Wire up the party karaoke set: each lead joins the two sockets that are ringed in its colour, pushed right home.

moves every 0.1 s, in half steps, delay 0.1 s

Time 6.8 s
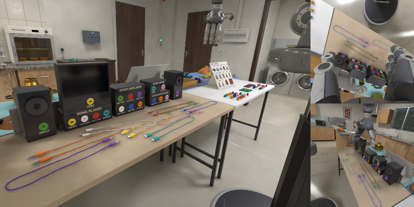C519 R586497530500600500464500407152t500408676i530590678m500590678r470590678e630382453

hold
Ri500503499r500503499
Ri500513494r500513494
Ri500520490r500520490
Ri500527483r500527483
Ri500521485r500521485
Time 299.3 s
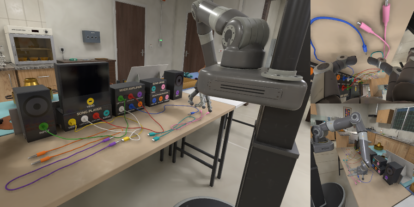C519 R568598524457586472541491409027t500474658i530625656m500524660r470625657e559458500

hold
hold
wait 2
R500504498500492500500
R500508494500484500500
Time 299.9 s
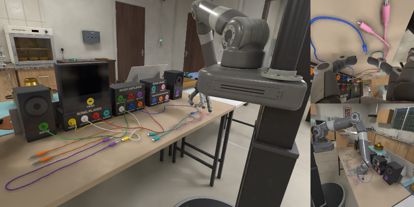C519 R568598524458586472542491410027t500474658i530625656m500524660r470625657e559458500

R499512490500478500500
R501516488500474500500
R501528488500476500500
R500540492502484500500
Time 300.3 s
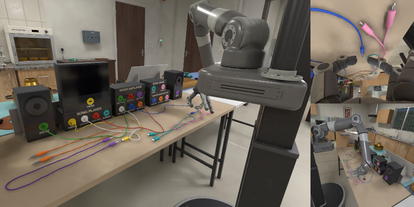C519 R568601522462586466555491417027t500474658i530625656m500524660r470625657e557461500

R500542496502492498500
R500534498
R500522500500500500500
R500514500
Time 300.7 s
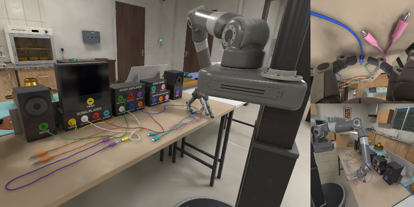C519 R568609521466587463562491422027t500474658i530625656m500524660r470625657e556468502

Rt500503501m500496500
Rt500503502m500495500
Rm500495500
R504508496t500502502m500495500
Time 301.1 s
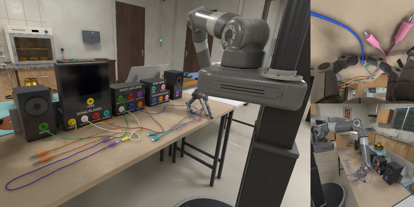C519 R567610521465587464562493422020t500477656i530625656m500520660r470625657e556469503

Rt500502502i500499501m500495500
Rm500495500
Rt500503502m500495500
Rm500495500
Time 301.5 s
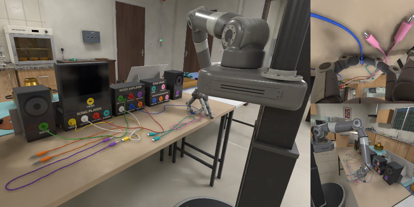C519 R567610521465587464562493422012t500479656i530625657m500515660r470625657e556469502

Rt500503501m500495500
Rt500501500i500499501m500495497
R502508496i500497503r500498502
Rt500502500i500495504m500494497r500497503
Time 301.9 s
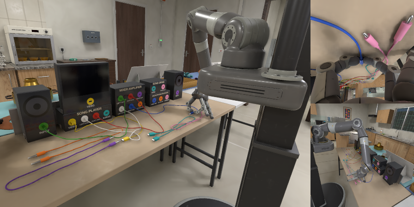C519 R568610521465587464562493422008t500481656i530625657m500512660r470625657e556469502

Ri500496503
Rr500498502
Ri500495504
hold
R502498498
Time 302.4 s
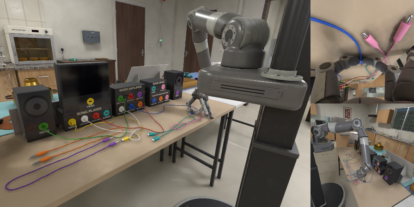C519 R568610521465587464562492422008t500481656i530623658m500512660r470622660e556469502

R500490498
R498476498
R500464498t500504499i500497502m500495498r500499500
R500456500t500505498i500496503m500494497r500498501
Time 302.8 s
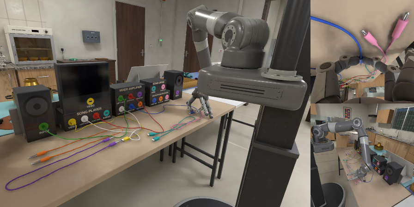C519 R568607521466587464561491422007t500480657i530619661m500510660r470621660e555467502

R500452500i500495504m500493497r500498502
R500462500t500506498i500495504m500492496
R502476500t500506497i500495504m500491495r500501499
R500488500t500507497i500495503m500490495
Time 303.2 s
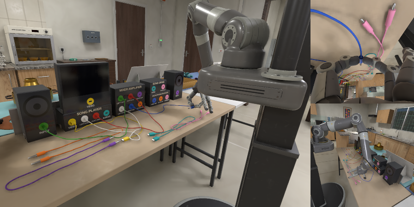C519 R568599521466587464561492421006t500481658i530615665m500510660r470615665e555459499

Rt500508496i500495503m500489494r500499500
Ri500495503r500501499
Ri500496502m500488493r500502499
R500498500t500509495i500496502m500487492r500503498
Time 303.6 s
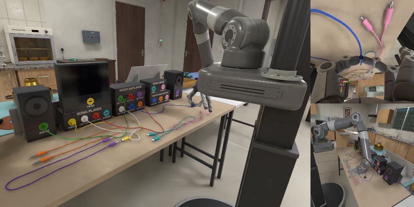C519 R568596521465586464561491422006t500481658i530608669m500511661r470611668e555458499

R500486500i500496502m500486492r500502499
R496472500500502500500
R486460499500514500500t500510494i500496502m500485491r500498501
R476456499500526500500
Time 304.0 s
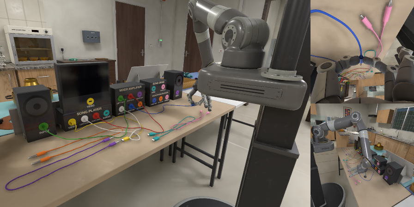C519 R567593521465586464561492421006t500481658i530603672m500511661r470612667e554456498

R466462500500532500500t500511493i500496502m500483490r500496502
R460474500500534500500t500512493i500498501r500495503
R456486503500536500500i500500501m500482489r500495503
R456494503502536500500i500503499m500481488r500496502
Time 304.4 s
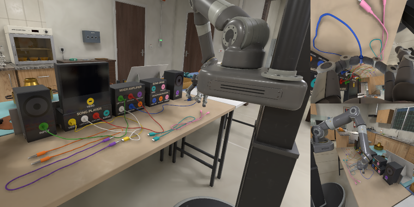C519 R560585521458587473541492409006t500481658i530600673m500511661r470608670e553446493

R454502503502536502500t500513492i500503498
R454506505500536502500i500504498m500480488
R456510505500536500500m500479487r500501499
R456512505502536500500t500514491m500479486
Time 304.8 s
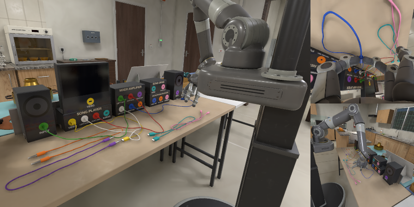C519 R551585522452587485517492402006t500482658i530602672m500511661r470604672e552442489

R456514507502536500500m500478485
R456518509502536500500t500515490
R459520510502536498500t500516490m500477484
R460520508500536498500
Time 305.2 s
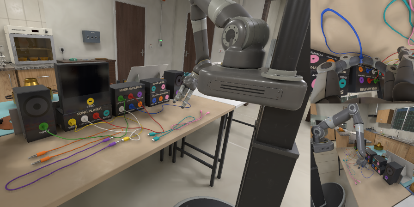C519 R540589524450587501486493401006t500482658i530605671m500511661r470605671e549440487

R461520510500536500500t500516489i500499500m500476483r500499501
R461522512502536500500e474508496
R461520514502536500500t500517488i500498501m500474482r500498501
R461520514502536500500
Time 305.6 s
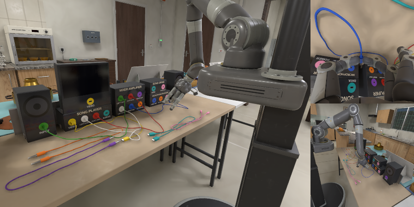C519 R531594527453587515459493409006t500482658i530604672m500511661r470605671e544441486

R463520516502536498500t500518488i500498501m500473481r500498501
R465520518502534498500
R463518520500528500500t500519487i500498501m500472479r500498501
R467516524500522500500
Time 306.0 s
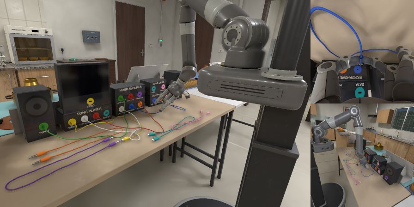C519 R524598530459587526438494422006t500482658i530602672m500511661r470603672e537444485

R473510524502512500500t500520486i500498501m500471478r500498501
R481504517
R485500515i500497502m500470478r500497502
R487498513t500517488i500494503m500474482r500494503
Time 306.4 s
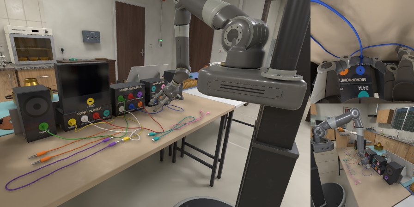C519 R517601536463587532428495431006t500482658i530600673m500511661r470601673e533447484

R490498509t500514491i500491504m500479487r500491504
R496500504t500512492i500494502m500483489r500493503
Ri500498501r500497501
R500500500r500501500
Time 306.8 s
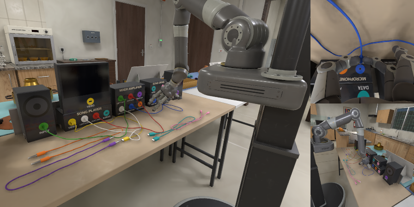C519 R515601538463587532428495431006t500482658i530593677m500511662r470593677e533447484

hold
hold
Ri500501499
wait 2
R496496504
R493494510498498498500
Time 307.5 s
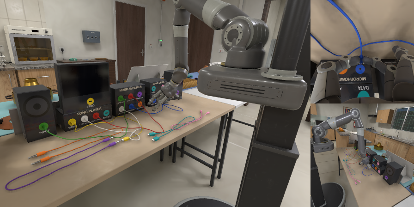C519 R515601538463587532428495431006t500482658i530594676m500511662r470594677e533447484

R489492517
R485490521498498498500
R487492517
R493498510
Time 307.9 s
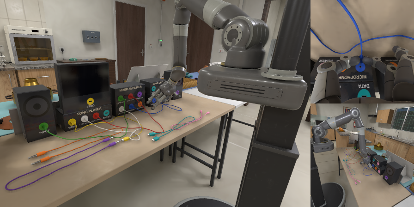C519 R512599541463588530429495430006t500482658i530594676m500511662r470594677e535446485

R494500504
R494500504
R494500504
R494500506
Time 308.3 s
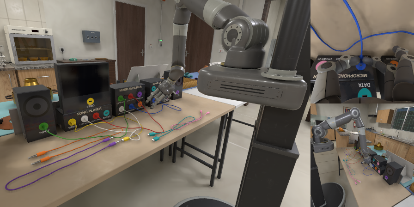C519 R511599543464588530429495430006t500482658i530594676m500511662r470594677e535446485

R492500506
R494500506
R494500506
R494500508
